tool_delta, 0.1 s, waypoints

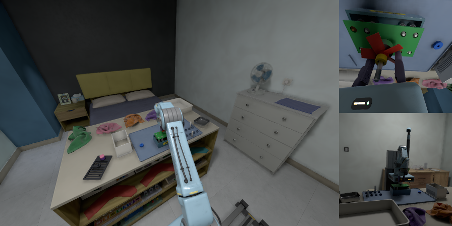R -61 588 746, 1 100 0, -68 1 -73, 47. Base. Camera 728, 0 50 86, 100 0 0

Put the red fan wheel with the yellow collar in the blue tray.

R500500498498500500496 B500499500
